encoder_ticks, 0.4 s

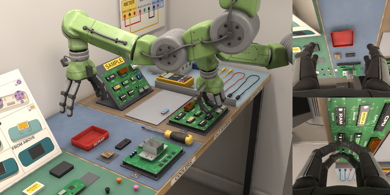R joints -46 -22 24 98 113 142 161, 287 -52 54, 3 -25 -97, 99 12 0, 1, tips 18 -8 146, 18 9 146, -18 6 146, -18 -6 146. L joints 16 2 52 50 132 132 -154, 530 330 150, 0 0 -100, 0 -100 0, 126, tips 18 74 147, 18 -74 147, -18 -74 147, -18 74 147. Torso joints 834. Base. Camera -306 954 647, 61 -67 -43, -75 -66 -3
1519,1799,2324,3166,3331,3659,3882,1,18,-8,146,18,9,146,-18,6,146,-18,-6,146,2234,2069,2645,2617,3549,3545,291,126,18,74,147,18,-74,147,-18,-74,147,-18,74,147,834,0,0,2048

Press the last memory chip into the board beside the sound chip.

1518,1811,2302,3161,3351,3629,3913,0,18,-3,144,18,3,143,-18,0,143,-18,-1,143,2234,2069,2645,2617,3549,3545,291,126,18,74,147,18,-74,147,-18,-74,147,-18,74,147,834,0,0,2048
